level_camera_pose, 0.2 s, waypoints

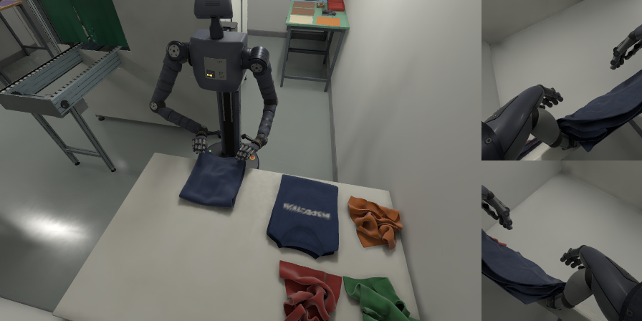R -206 908 836, 8 38 -92, 3 -93 -38, 78, tips 16 0 125, 21 93 126, 4 93 125, -12 93 122, -27 90 109. L -11 908 793, -47 38 -80, 19 93 32, 78, tips 15 1 125, 21 -93 126, 4 -93 125, -13 -94 122, -27 -91 109. Base. Camera 1767, -1 75 66, 100 1 0
R448727459508538408503407462078t500500500i500500500m500500500r500500500l500500500 L497727448453538420519593532078t500500500i500500500m500500500r500500500l500500500 B500500500

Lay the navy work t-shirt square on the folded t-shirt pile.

R448727459508538408503407462070t499503500i500497500m500495500r500495500l500497500 L497728448453538420519593532071t500496500i500504500m500505500r500505500l500505500
